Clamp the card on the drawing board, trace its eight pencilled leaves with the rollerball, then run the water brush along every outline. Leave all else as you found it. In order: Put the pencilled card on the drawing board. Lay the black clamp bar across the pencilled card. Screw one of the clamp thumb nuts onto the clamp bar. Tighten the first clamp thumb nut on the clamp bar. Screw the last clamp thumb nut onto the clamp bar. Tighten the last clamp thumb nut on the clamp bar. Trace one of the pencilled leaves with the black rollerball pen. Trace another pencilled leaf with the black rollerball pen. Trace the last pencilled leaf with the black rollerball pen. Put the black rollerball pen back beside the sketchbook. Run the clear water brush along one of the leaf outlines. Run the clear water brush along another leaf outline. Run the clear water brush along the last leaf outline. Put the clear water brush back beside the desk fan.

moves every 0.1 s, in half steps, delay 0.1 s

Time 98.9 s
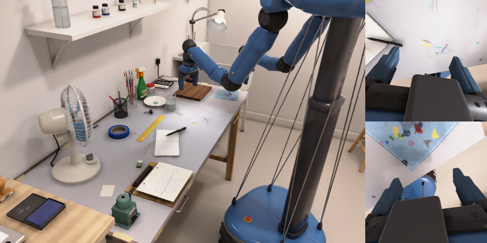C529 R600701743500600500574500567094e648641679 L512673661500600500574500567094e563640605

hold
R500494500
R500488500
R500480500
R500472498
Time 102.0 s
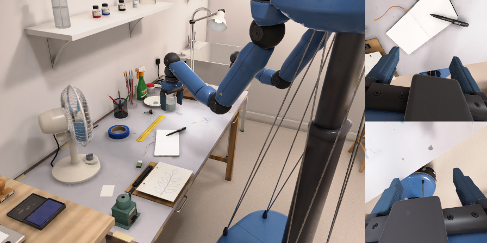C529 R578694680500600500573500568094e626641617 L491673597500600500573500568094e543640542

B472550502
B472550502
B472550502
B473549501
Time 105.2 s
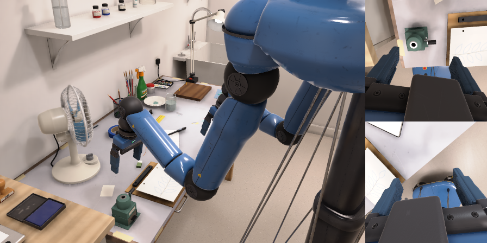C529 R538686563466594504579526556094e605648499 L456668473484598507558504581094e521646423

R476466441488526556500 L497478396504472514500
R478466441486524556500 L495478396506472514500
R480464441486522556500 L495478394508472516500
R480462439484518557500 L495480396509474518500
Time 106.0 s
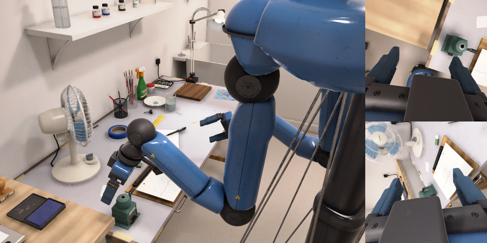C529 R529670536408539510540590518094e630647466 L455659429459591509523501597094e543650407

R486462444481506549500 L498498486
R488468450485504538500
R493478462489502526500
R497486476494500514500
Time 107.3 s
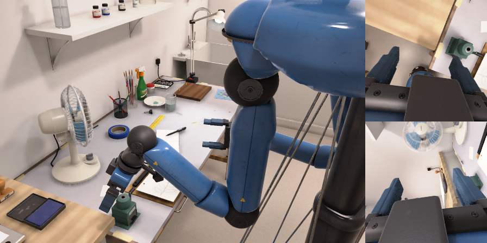C529 R526663521401500511500600500094e642647461 L455661424458590508520500598094e545653407

R500550500e498542502 L500550500e508540498
R500542500e498542502 L500544500e504540500
R500538500e500540500 L500538500e500540500
R500538500e500540500 L500536500e500540500
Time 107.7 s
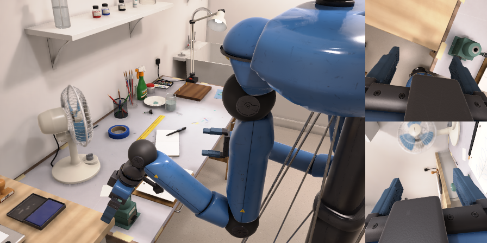C529 R526673521401500511500600500094e642656461 L455672425457590508520500598094e546661407

R500540500e500540500 L500538500e500540500
R500540500e500540500 L500540500e500540500
R500538500e500540500 L500538500e500540500
R500538500e500540500 L502538498e500540500
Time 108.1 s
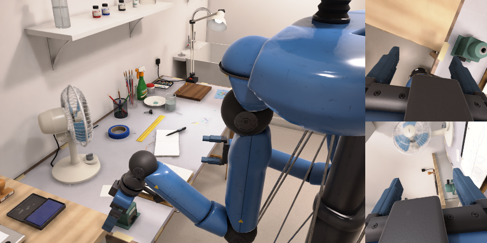C529 R526682521401500511500600500094e642664461 L455681425457590508520500598094e546670407

R500540500e500540500 L500538498e502540500
R500538500e500540500 L500538500e500540500
R500534500e500540500 L500534502e498540500
R500526500e502538498 L500528500e492540502
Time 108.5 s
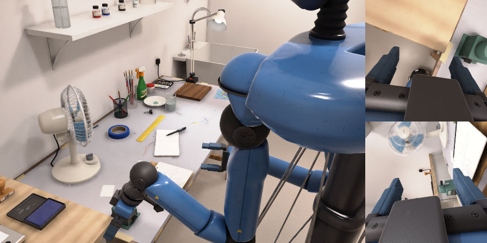C529 R526691521401500511500600500094e642673461 L455689424457590508520500598094e546679407

R500516500e502526498 L500516500e494528502
hold
hold
hold
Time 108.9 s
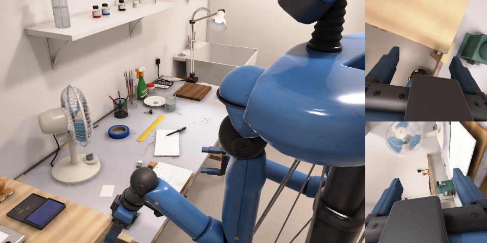C529 R526694521401500511500600500094e642679461 L455693424457590508520500598094e545685407

hold
R500500500
R498506502
R496514506498500498500
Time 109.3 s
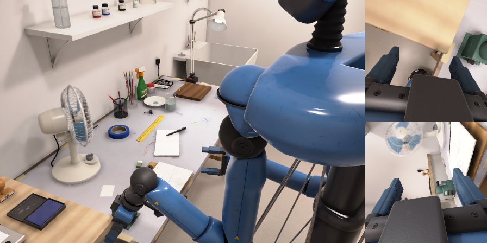C529 R526695521401500511500600500094e642679461 L455693424458590508520500598094e545685407

R490530512498502494500
R483546519496502492500
R477550519496502492500
R470544517496502492500
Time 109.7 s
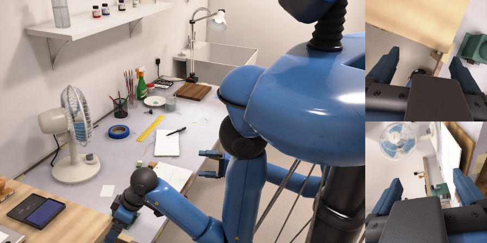C529 R523702524401505512504600498094e639680464 L455693424457590508520500598094e545685407

R468532513498502494500
R468516509
R472506505
R474502503
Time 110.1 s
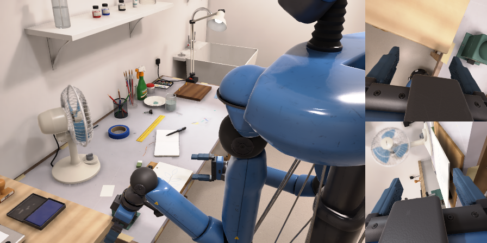C529 R516708526401508513507600497094e634682470 L455693424458590508520500598094e545685407

R476500503500500498494
R480500503
R486500502498500496480
R492500502498500494500
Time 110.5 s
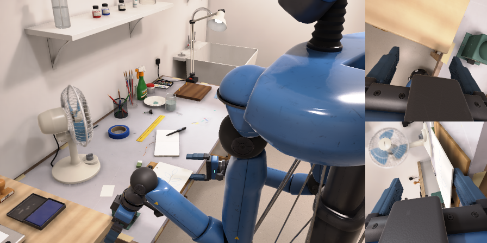C529 R511708527401509513509600496094e631683473 L455693424458590508520500598094e545685407

R496500500498500494471
R498500500496500492500
R500502500496500492482
R500502500498500492500
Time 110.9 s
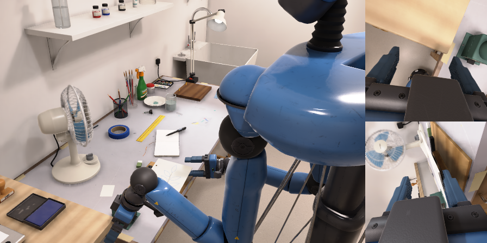C529 R510708527402515513514599494052e631683474 L455693424458590508520500598094e545685407

R500504500496500492481
R502504500496500492500
R502502500498500492485
R500502500498500492500
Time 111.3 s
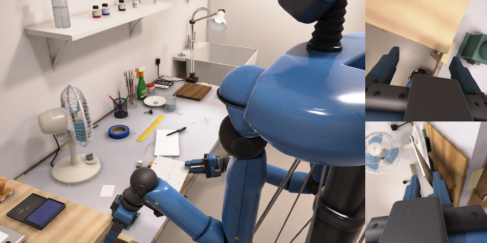C529 R510709527403521513520598491019e631683474 L455693424458590508520500598094e545685407

R500502500498500494497
R500502500
hold
R500500500498500500490
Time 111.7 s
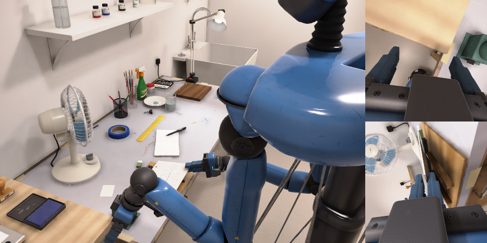C529 R510710527404524512523597490011e631683474 L455693424458590508520500598094e545685407

hold
hold
hold
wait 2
R500494500 L500498500
